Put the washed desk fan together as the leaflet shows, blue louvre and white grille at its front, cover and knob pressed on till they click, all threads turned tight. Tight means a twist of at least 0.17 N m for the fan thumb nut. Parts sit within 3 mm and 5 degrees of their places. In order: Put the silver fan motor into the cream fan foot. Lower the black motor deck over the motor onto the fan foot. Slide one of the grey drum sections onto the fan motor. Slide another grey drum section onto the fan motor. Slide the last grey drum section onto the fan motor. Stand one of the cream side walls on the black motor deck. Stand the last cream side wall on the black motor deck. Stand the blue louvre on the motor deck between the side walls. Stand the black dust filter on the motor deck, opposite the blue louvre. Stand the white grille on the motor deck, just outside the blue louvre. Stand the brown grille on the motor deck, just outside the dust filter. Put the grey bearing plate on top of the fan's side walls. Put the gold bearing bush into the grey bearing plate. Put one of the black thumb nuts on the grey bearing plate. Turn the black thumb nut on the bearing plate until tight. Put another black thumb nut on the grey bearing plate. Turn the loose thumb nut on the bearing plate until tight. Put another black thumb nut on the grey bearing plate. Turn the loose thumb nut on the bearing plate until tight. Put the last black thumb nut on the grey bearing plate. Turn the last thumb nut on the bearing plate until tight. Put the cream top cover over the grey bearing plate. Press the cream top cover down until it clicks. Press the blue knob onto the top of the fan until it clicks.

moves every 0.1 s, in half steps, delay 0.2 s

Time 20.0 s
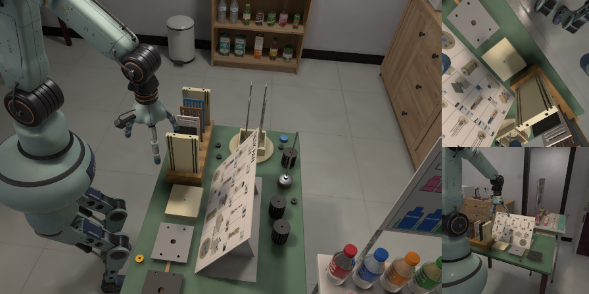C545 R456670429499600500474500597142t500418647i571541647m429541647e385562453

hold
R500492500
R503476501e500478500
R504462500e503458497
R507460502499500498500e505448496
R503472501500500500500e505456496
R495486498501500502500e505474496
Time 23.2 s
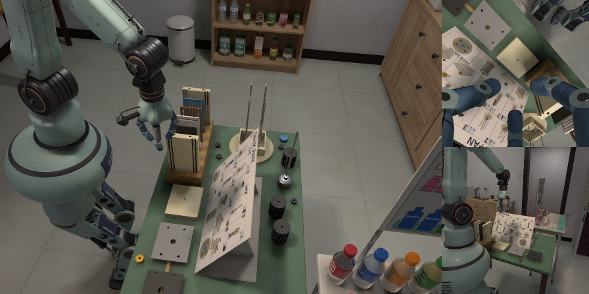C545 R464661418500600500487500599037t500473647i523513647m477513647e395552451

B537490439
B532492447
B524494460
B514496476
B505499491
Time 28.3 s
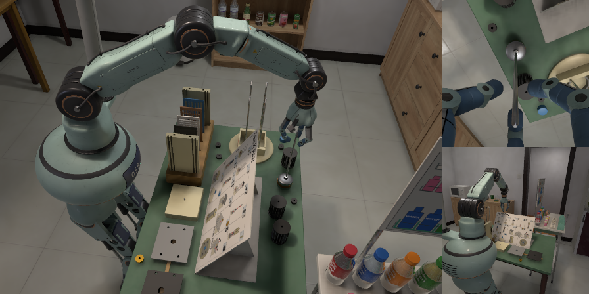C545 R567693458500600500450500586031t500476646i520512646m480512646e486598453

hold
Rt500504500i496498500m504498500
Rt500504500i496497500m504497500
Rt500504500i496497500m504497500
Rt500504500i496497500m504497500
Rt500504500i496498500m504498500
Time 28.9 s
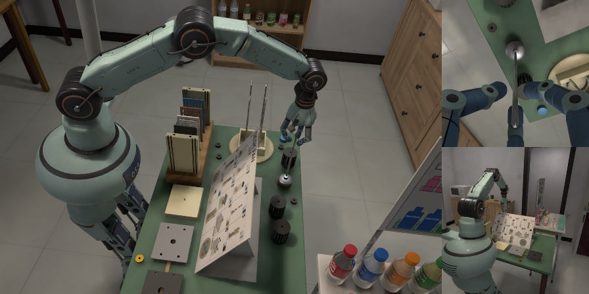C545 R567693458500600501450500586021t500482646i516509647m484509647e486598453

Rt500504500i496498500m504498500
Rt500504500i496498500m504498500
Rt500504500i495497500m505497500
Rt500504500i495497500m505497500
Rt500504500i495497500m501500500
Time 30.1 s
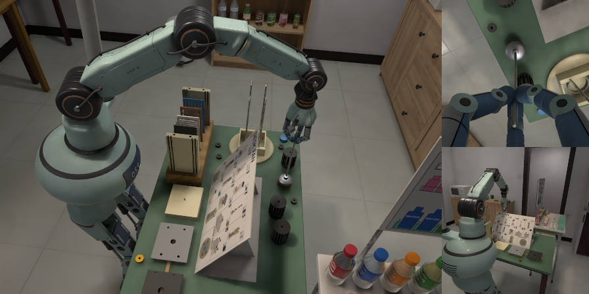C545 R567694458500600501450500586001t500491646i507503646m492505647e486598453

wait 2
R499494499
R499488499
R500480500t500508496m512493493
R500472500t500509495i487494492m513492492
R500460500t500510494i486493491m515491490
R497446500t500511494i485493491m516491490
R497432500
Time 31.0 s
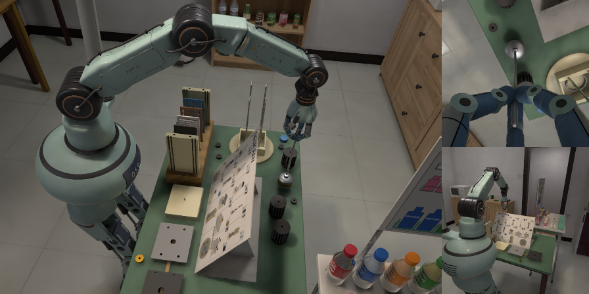C545 R567689458500600501450500586001t500491646i507504646m492504647e486596453

R497424500
R496414498
R494406500
R493394501
R493390504499498501500
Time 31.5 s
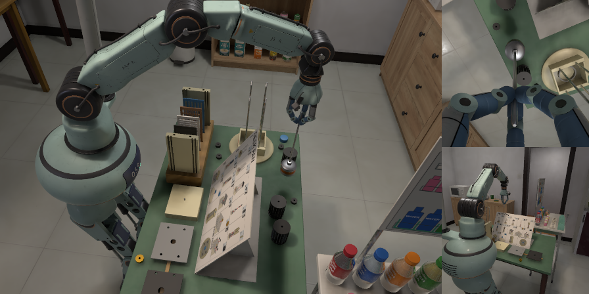C545 R566667458500600501450500586001t500491646i506504646m492504647e480589452

R488390508
R486390514
R480396519
R475400526500498500500
R469406537
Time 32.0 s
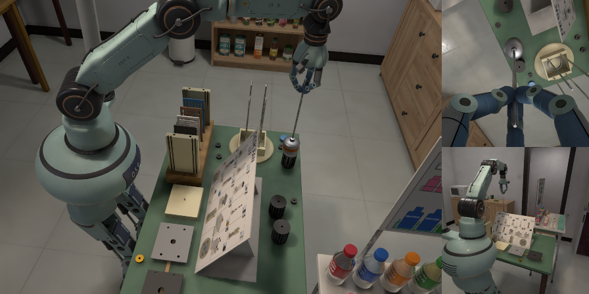C545 R563638461500600500449500586001t500491646i506504646m492504647e477584454

R463416546
R456426555501498501500
R452434565
R447446572
R444458578501498501500
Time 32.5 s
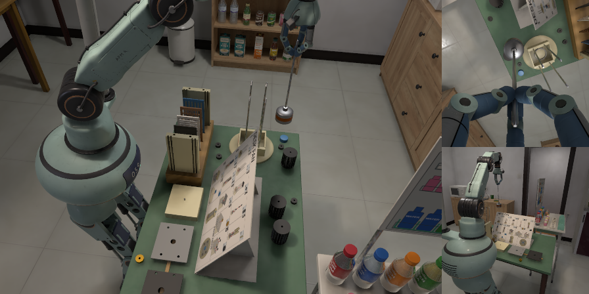C545 R553616474501600500448500585001t500491646i506504646m492504647e470578460

R446466582501496501500
R446474582500496500500
R450482581500496500500
R456486575501496501500
R467490567501494501500
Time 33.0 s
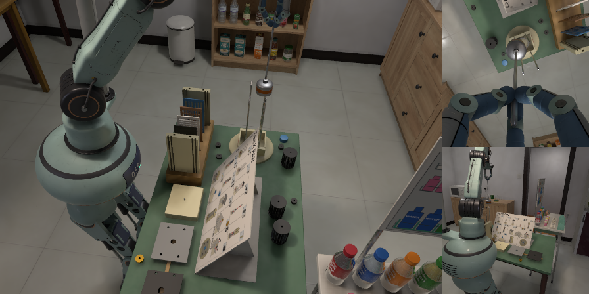C545 R540608494501600500446500584001t500491646i506504646m492504647e462572466

R479494556500492500500
R492500541500492500500
R501506530501492501500
R510512516501490501500
R514518503500488500500
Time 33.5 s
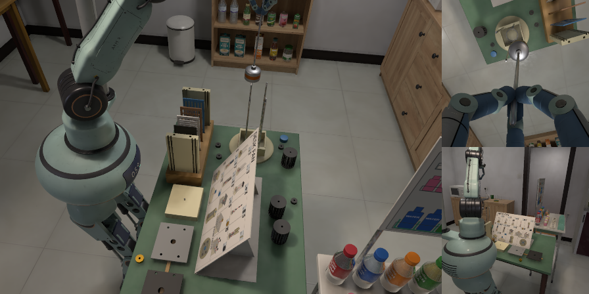C545 R534608510500600500440500580001t500491646i506504646m492504647e459572473

R516524493500488500500
R514534486500488500500
R507544485501488499500
R496552487501488499500
R482560487500490500500
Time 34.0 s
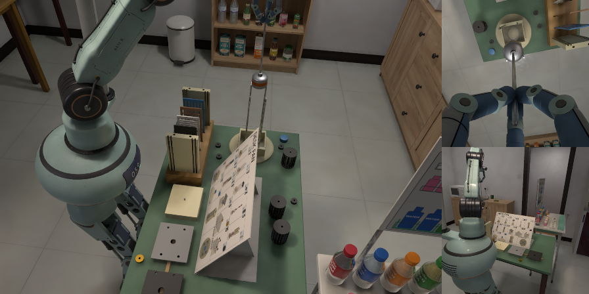C545 R538616510500600500432500573001t500491646i506504646m492504647e462574473

R471568489499490499500
R459574495499492499500
R449574499500492500500
R443576501500492500500
R443576504500494500500
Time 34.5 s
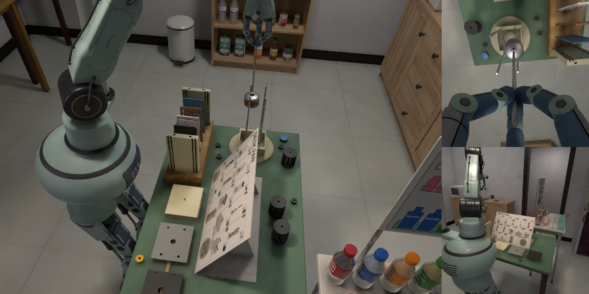C545 R529637507500600500425500566001t500491646i506504646m492504647e451565468

R448574506500496500500
R457568505500496500500
R473560504500496500500
R490556501500496500500
R507550499
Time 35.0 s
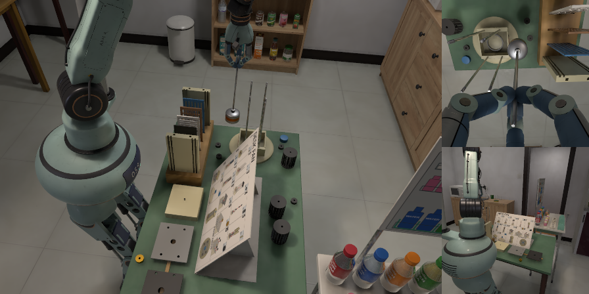C545 R516658508500600500422500562001t500491646i506504646m492504647e446562467

R523542498
R537536495501498499500
R550530494
R554524493
R554520493500500500500
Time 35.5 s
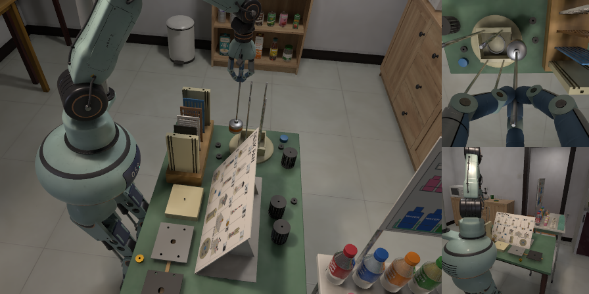C545 R522669508500600500420500560001t500491646i506504646m492504647e452566470

R547514494
R543510495
R534506495
R524504496
R516500496
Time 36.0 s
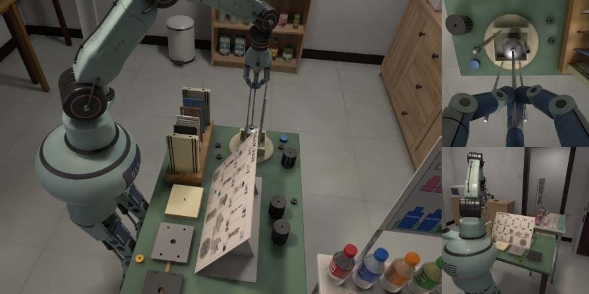C545 R536675506499600500420499560001t500491646i506504646m492504647e464576472

R510500499
R506498500
hold
hold
hold
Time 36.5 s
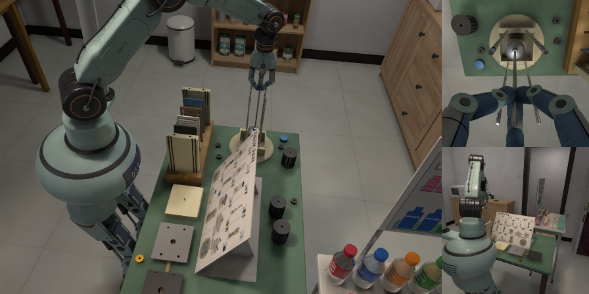C545 R539676506500600500420500560001t500491646i506504646m492504647e466577472

hold
hold
R497496500
hold
hold
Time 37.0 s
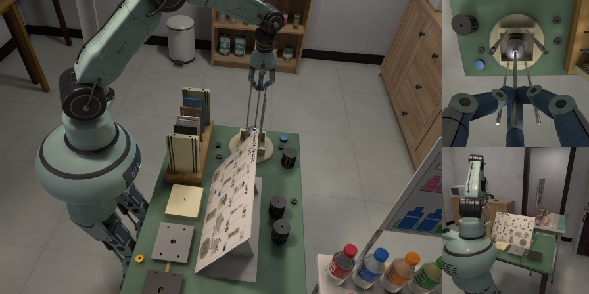C545 R539675506500600500420500560001t500491646i506504646m492504647e466577472

hold
R500500500
R500506500
R499508501
R497508500
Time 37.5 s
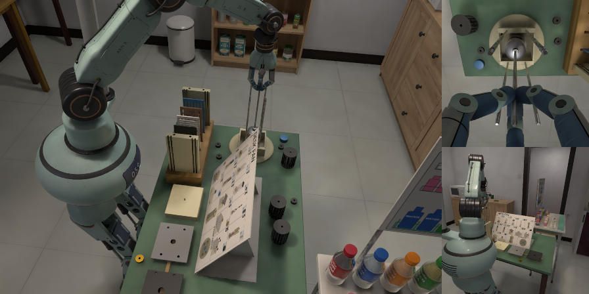C545 R539676506500600500420500560001t500491646i506504646m492504647e466577472

R497512500
R497516500
R499518501
R499518501
R497514500
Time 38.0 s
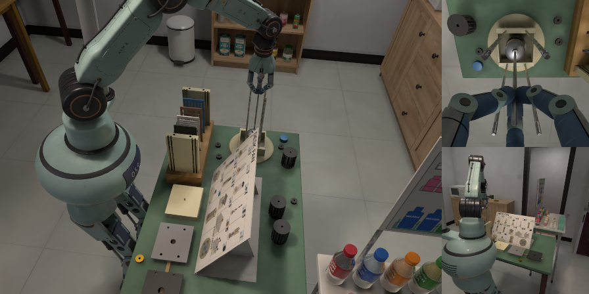C545 R538681506500600500420500560001t500491646i506504646m492504647e467579473

R497508500
R499506501
R499506501
hold
hold
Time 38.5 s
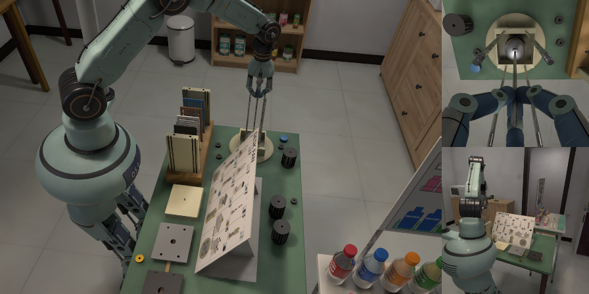C545 R538684506500600500420500560001t500491646i506504646m492504647e468580474

hold
R500500500
R500504500
R500508500
R499508499
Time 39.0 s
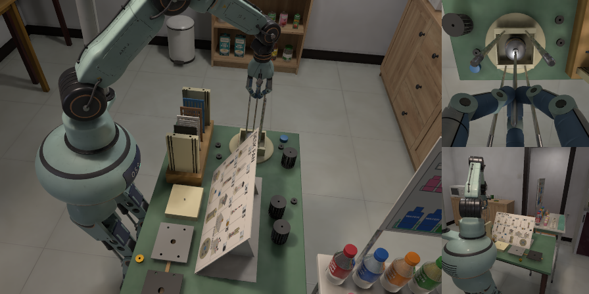C545 R538685506500600500420500560001t500491646i506504646m492504647e468580474

R499506499
R500506500
R500506500
R500506500
R499504499
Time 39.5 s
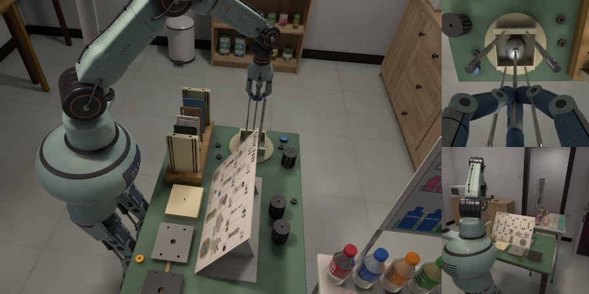C545 R538688506500600500420500560001t500491646i506504646m492504647e469581474

R499504499
R500496500
Rt499510494i487493491m517492489
hold
hold
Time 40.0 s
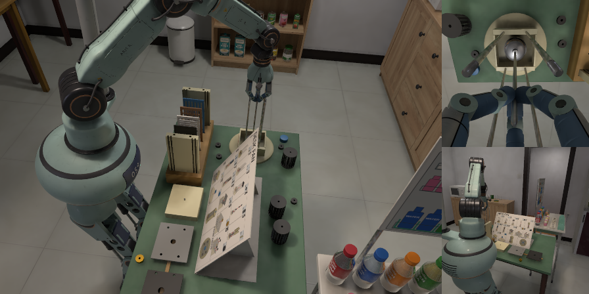C545 R538689506500600500420500560001t500491646i506504646m492504647e470581474

hold
hold
R499500501t499506497i492495495m510495494
Rt500501499i498499499m502499499
Rt500498500i501501500m498501500
Rt500496500i503502500m497502500
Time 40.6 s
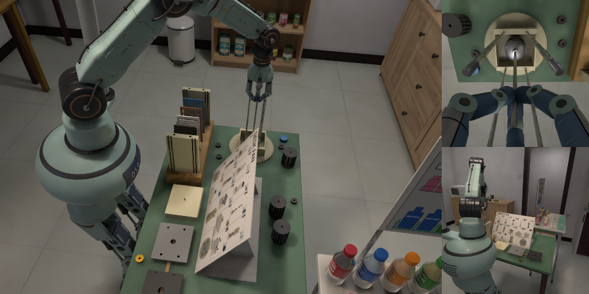C545 R538689506500600500420500560001t500491646i507504646m493504647e470581474

Rt500492500i508505500m493505500
Rt500488500i511507500m490506500
Rt500491500i509505500m492505500
Rt500496500i505503500
hold
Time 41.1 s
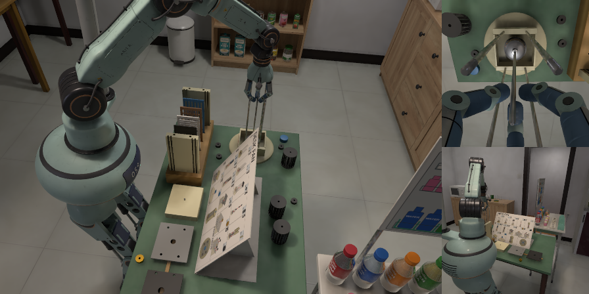C545 R537689506500600500420500560021t500480646i515509646m485509647e470581474

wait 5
R501500499
hold
hold
R500460500
R500418500
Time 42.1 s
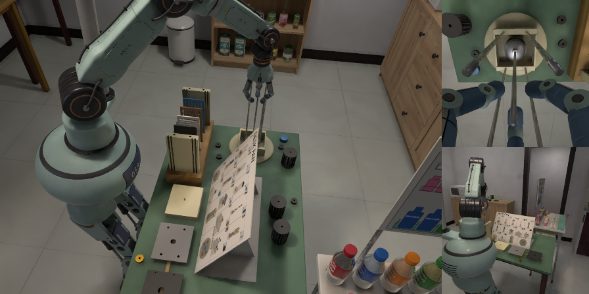C545 R538689506500600500420500560027t500478646i518510646m481511647e470581474

R499400499
R499410499
R500444500
hold
hold
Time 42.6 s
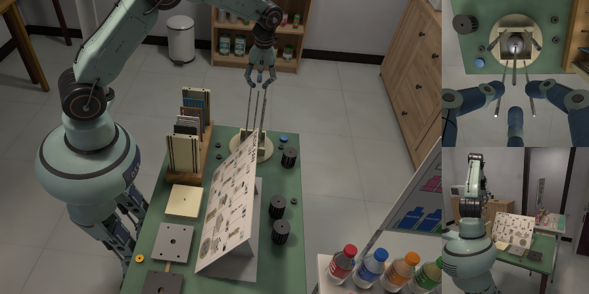C545 R538668506501600501420500560027t500478646i518510646m481511647e463574471

hold
Rt500504501i504502499m497502499
Rt500508499i506503501m494503501
Rt500511496i508505503m492504503
Rt500512494i508505502m492504502
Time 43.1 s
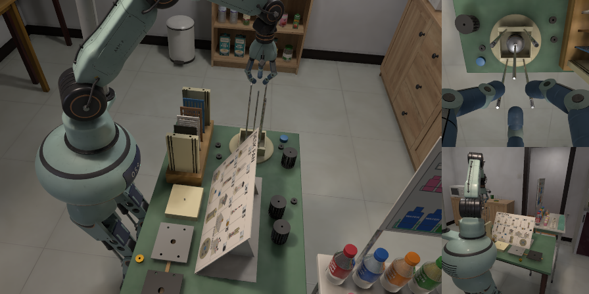C545 R538668506500600500420500560027t500480647i520511646m480512646e463575472

Rt500511495i508505502m492505502
Rt500509496i508505502m492505502
Rt500508496i508505501m492505501
Rt500508496i508505501m492505501
Rt500508497i508505501m492505501
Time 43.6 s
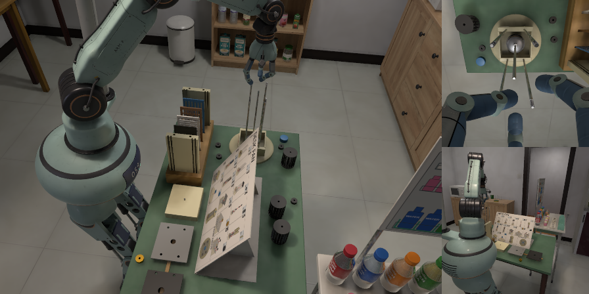C545 R538668506500600500420500560035t500497640i531518650m469518650e463575472

Rt500507497i508505501m492505501
Rt500508496i508505500m492505500
Rt500510492i508504500m492505500
R499500499500502500500t500505496i508504500m492504500
R492500486500518500500t500501498i508504499m492504499
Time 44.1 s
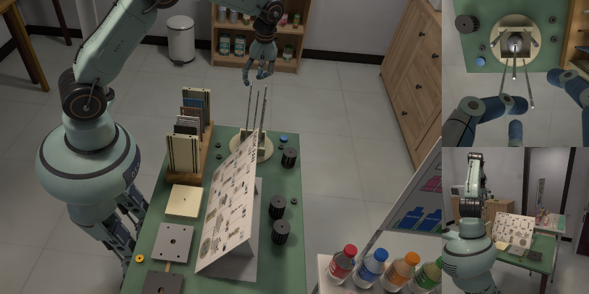C545 R538668506500600500420500560056t500509634i543525650m457525651e463575472

R485502470500536500500t500499500i508505499m492504499
R476504448500556500500i508505499m492505499
R469504436500574500500t500501499i508505499m492505499
R465504428500582500500i508505498m492505498
R464506427501582501500t500501499i508505498m492505498
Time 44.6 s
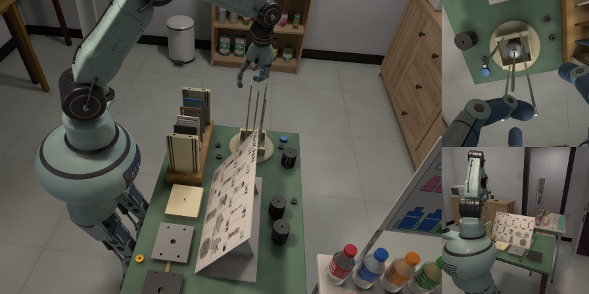C545 R534668498500600500445500583076t500512631i554532650m445532650e459569466

R462508423500580503500t500501499i508504498m492504498
R461510416499582501500t500501499m493504498
R460512411500582500500i504502499m494503498
R458514407500582500500t500501498i504502499
R456516401499582501500m497502499
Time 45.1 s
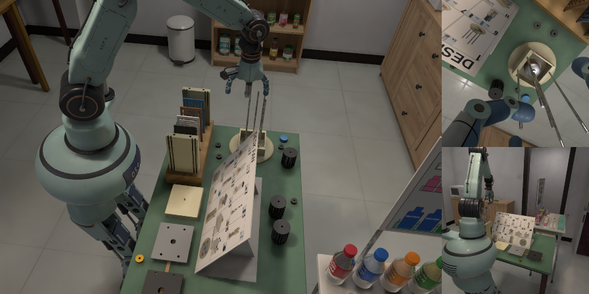C545 R524670479501600500512500599092t500513629i564537648m435537648e451564458

R454516400499580501500t500501498i503502499m498501499
R454518397499580501500t500502498i502502500m498501500
R453520393499582501500t500501501i502501500m498501500
R453522393499582501500t500500501i502501500
R455524394500580500500t500499502i503502499m498501499
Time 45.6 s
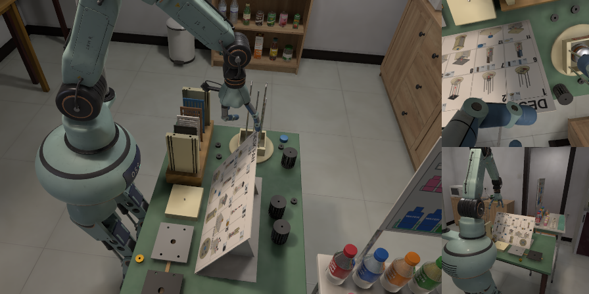C545 R512675452501600500578499562100t500515627i569540646m431540646e443559449

R457530397500580500500t500499503i503502499m497502499
R459536396499582501500i503502499
R462540396499582501500
R464542399499580501500t500499501
R466548400499580501500
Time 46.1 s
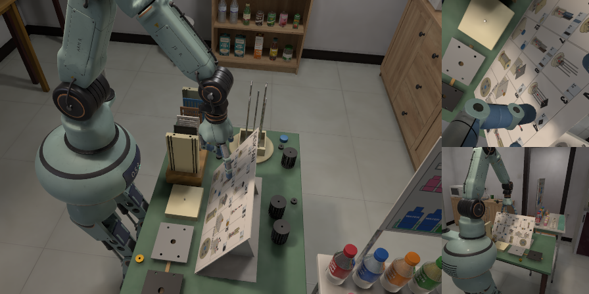C545 R500682422500600501599500488106t500515630i573542646m427542645e440558440

R467552402497580500500
R469556400497582500500
R471558403499582501500
R473562405499582501500
R477560409497580500500
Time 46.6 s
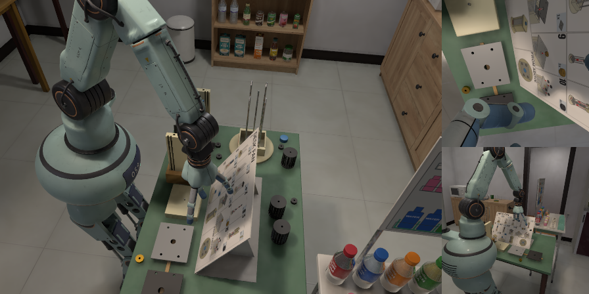C545 R490695395500600500562500422107t500514631i574543645m426543645e446564426

R477560415496580501500
R478558419494580503500
R481554425493580504500
R482550432494580506500
R486548442493582507500
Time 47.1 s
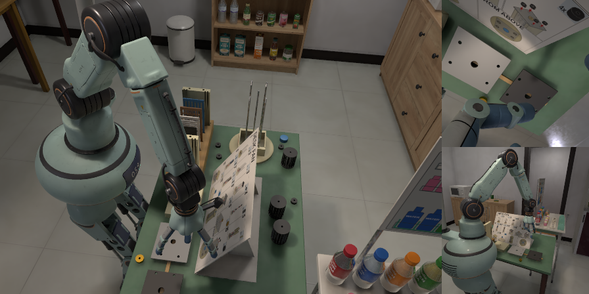C545 R482713369498600499481499402107t500514631i574543645m426543645e454578404

R489544450490582510500
R493536460490580512500
R494532470490578515500
R496530479487578518500
R499530484488580520500
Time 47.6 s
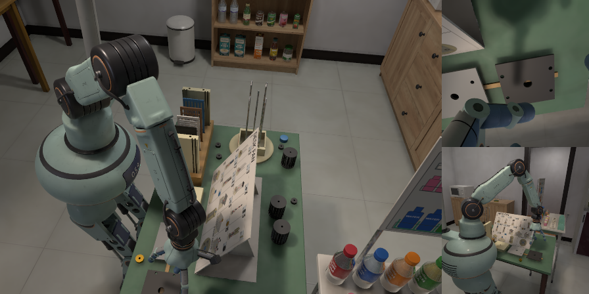C545 R478725355487599498419488443107t500514631i574543645m426543645e458590394

R500540486488578520500
R499554487488570517500
R499562493493542510500
R500558497497516503500
R500534500
